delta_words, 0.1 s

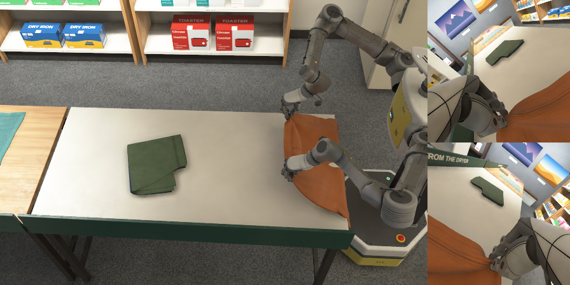R 283 1530 1325, -4 100 0, -100 -4 7, 0, tips 17 42 134, 26 55 136, 4 53 135, -11 51 131. L 263 1531 993, -4 100 0, 100 4 -6, 0, tips 17 -44 134, 26 -58 137, 5 -59 135, -11 -51 132. Base. Camera 1693, -3 79 61, 100 4 0

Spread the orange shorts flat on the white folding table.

R right 0t507545473i492472485m501489493r500501500 L right 0t506456474i493528485m501514492r500499500 B500500500
